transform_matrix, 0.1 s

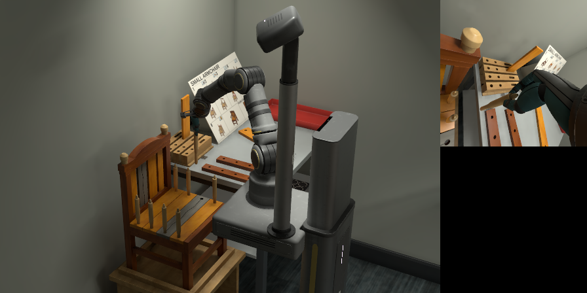R 503 -280 498, -1 0 -100, 65 -76 0, 5, tips 13 28 104, 13 52 105, 5 38 53. Base. Camera -774 1883 1782, 42 -77 -47, -88 -48 0
matrix: 0.762 0.648 -0.007 0.503 0.648 -0.762 -0.003 -0.280 -0.007 -0.002 -1.000 0.498; gripper: 0.005; thumb: 0.013 0.028 0.104; index: 0.013 0.052 0.105; middle: 0.005 0.038 0.053
base: 0.000 0.000 0.000

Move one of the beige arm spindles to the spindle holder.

matrix: 0.716 0.698 0.002 0.539 0.698 -0.716 0.000 -0.323 0.002 0.001 -1.000 0.527; gripper: 0.000; thumb: 0.014 0.039 0.100; index: 0.015 0.041 0.101
